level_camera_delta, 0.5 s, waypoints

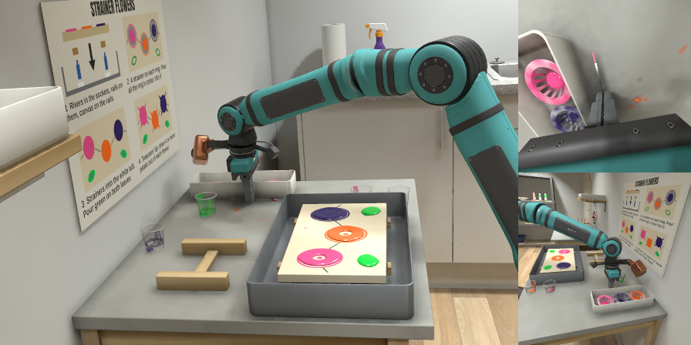R -70 532 1555, 3 99 12, -23 12 -97, 2. Camera 550, -2 29 96, 100 8 0

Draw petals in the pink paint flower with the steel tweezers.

R518427418498468515502
